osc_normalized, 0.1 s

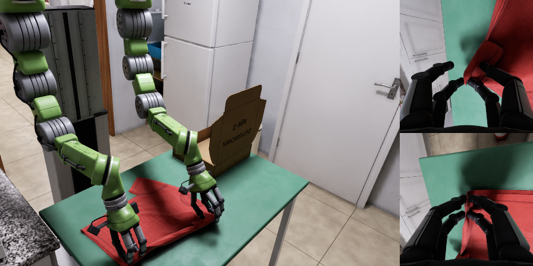R 603 -206 46, 42 0 -91, -91 0 -42, 0, tips 18 -5 147, 18 11 147, -18 8 147, -18 -9 147. L 659 66 55, 55 0 -84, -84 0 -55, 47, tips 19 31 146, 18 -31 147, -18 -9 148, -18 9 148. Base. Camera 1079 -525 747, -57 67 -48, 73 68 7

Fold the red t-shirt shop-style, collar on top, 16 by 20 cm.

[0.014, 0.002, -0.013, 0.002, 0.017, 0.000, 1.00, 0.000, 0.000, 0.000, 0.000, 0.000, 0.000, 0.000, 0.000, 0.000, 0.000, 0.000, 0.000, 0.017, -0.001, -0.016, 0.001, 0.008, 0.000, 0.26, 0.000, 0.000, 0.000, 0.000, 0.000, 0.000, 0.000, 0.000, 0.000, 0.000, 0.000, 0.000, 0.000, 0.000, 0.000]
